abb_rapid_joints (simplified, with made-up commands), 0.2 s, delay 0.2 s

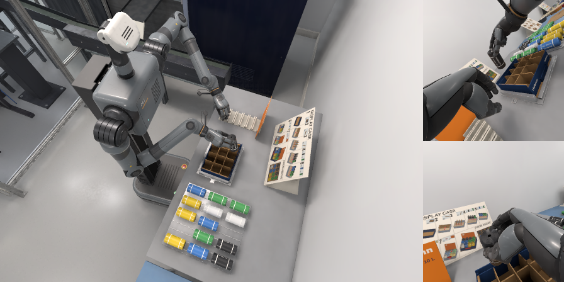R joints -3 8 -48 117 122 65 -68, 496 48 203, 73 39 -57, 62 -72 30, 40, tips 17 19 124, 26 76 125, 6 74 124, -14 43 56. L joints -10 85 -33 129 111 1 -54, 414 228 129, 30 -30 -91, -65 63 -42, 20, tips 17 -29 123, 25 -65 124, 6 -65 124, -13 -40 66. Torso joints 805. Base. Camera 535 -560 1275, -11 47 -88, 97 26 2
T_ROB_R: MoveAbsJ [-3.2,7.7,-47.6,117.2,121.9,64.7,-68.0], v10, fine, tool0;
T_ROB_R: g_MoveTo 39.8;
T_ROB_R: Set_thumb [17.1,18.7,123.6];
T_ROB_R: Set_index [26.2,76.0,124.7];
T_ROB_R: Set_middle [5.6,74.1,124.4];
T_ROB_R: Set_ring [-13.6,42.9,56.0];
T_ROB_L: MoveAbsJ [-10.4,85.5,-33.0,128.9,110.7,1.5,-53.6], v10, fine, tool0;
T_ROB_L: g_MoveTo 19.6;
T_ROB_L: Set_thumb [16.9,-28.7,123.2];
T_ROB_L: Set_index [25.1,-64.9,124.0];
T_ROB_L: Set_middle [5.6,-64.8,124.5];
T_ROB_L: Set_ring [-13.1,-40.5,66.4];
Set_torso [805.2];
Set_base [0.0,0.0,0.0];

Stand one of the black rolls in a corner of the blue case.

T_ROB_R: MoveAbsJ [3.9,1.4,-44.2,110.0,135.6,74.1,-67.2], v150, fine, tool0;
T_ROB_R: g_MoveTo 25.3;
T_ROB_R: Set_thumb [21.1,53.5,112.6];
T_ROB_R: Set_index [25.2,58.0,120.7];
T_ROB_R: Set_middle [5.6,57.2,118.6];
T_ROB_R: Set_ring [-13.5,43.6,56.1];
T_ROB_L: MoveAbsJ [-10.6,85.4,-32.8,128.9,110.5,1.4,-53.6], v10, fine, tool0;
T_ROB_L: Set_thumb [17.0,-28.7,123.2];
T_ROB_L: Set_index [25.0,-64.9,124.0];
T_ROB_L: Set_ring [-13.2,-40.6,66.4];
